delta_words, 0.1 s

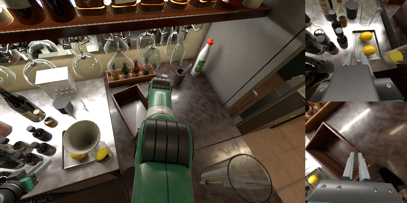R 58 591 330, 2 96 28, 91 10 -39, 12. L -384 655 77, -2 78 63, 96 -16 23, 24. Base. Camera 805, 7 86 51, 100 -8 0

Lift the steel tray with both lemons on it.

R right 65 up 12 away 6 tipaway 2 cw 7 tipright 1 L right 0 tipaway 0
